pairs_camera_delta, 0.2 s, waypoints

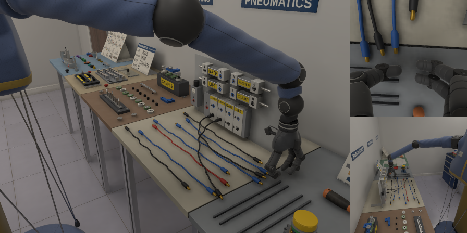R 379 202 985, 5 92 40, 85 -25 46, 26, tips 0 -25 159, 15 23 160, -15 24 160. Base. Camera 639, -3 -90 -43

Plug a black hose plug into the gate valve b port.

position x=-13 y=+5 z=+26 rotation rx=-0.1 ry=+0.0 rz=-0.2 grip=+1 thumb thumb_x=+0 thumb_y=+0 thumb_z=+0 index index_x=+0 index_y=+0 index_z=+0 middle middle_x=+0 middle_y=+0 middle_z=+0 | base forward=+0 left=+0 turn_left=+0.0
